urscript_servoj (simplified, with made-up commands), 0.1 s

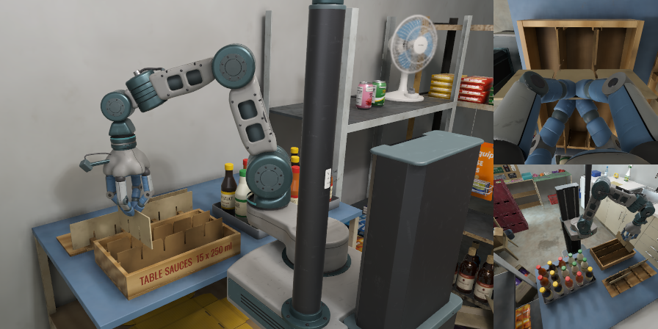R joints -1 -47 11 105 -7 67 99, 435 275 176, -8 -1 -100, 71 -70 -5, 2, tips 0 -11 155, 11 0 156, 0 11 156, -11 0 156. Torso joints 590. Base. Camera -470 641 613, 73 -60 -32, -63 -78 1
servoj([-0.0210, -0.8277, 0.1923, 1.8389, -0.1252, 1.1667, 1.7345])
rq_move(251)
set_thumb([0.000, -0.011, 0.155])
set_index([0.011, 0.000, 0.156])
set_middle([0.000, 0.011, 0.156])
set_ring([-0.011, 0.000, 0.156])
set_torso([0.590])
set_base([0.000, 0.000, 0.0000])

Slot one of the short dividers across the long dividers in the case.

servoj([-0.0236, -0.8432, 0.2067, 1.8594, -0.0882, 1.1329, 1.7127])
rq_move(255)
set_thumb([0.000, 0.014, 0.137])
set_index([-0.029, 0.000, 0.121])
set_middle([0.000, -0.030, 0.121])
set_ring([0.030, 0.000, 0.121])
